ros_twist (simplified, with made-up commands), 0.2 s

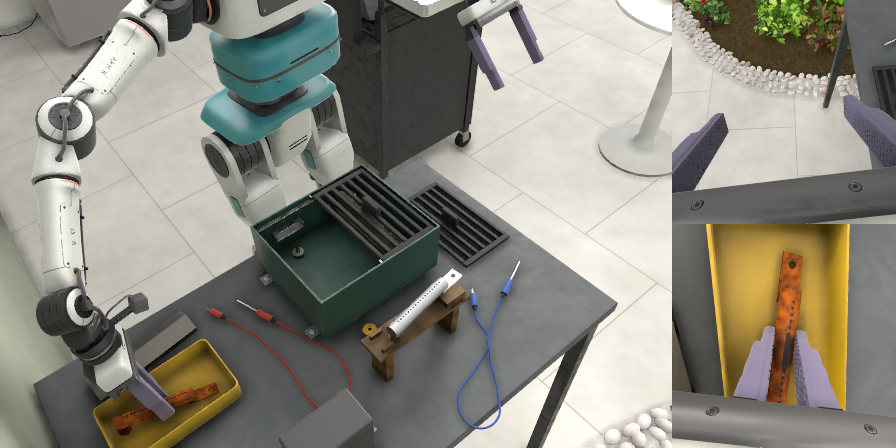R 461 -650 786, 30 15 -94, 93 -27 26, 21. L 482 303 991, 67 -2 -75, -3 -100 0, 128. Base. Camera 1049 -707 1718, -53 43 -73, 69 72 -7

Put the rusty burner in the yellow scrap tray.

right_twist: {linear: {x: -0.002, y: 0.001, z: -0.005}, angular: {x: 0.00, y: 0.00, z: 0.00}}
right_gripper: {position: 0.040}
left_twist: {linear: {x: 0.000, y: 0.000, z: 0.000}, angular: {x: 0.00, y: 0.00, z: 0.00}}
left_gripper: {position: 0.128}
cmd_vel: {linear: {x: 0.000, y: 0.000}, angular: {z: 0.00}}
